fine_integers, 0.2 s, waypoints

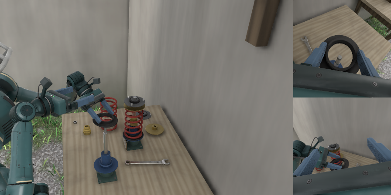R 405 -183 517, 84 54 -7, 55 -83 11, 110. L 510 -65 332, 50 -64 -58, -78 -62 0, 69. Base. Camera 362 -1066 1005, 27 83 -49, 96 -28 6
40540,-18305,51704,-19716,-6981,-18973,11000,51008,-6506,33211,22373,-10779,11492,6927,0,0,0

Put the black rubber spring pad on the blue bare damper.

40541,-18303,51713,-19715,-6983,-18978,11000,51012,-6500,32708,22334,-10702,11453,6900,-4,3,0
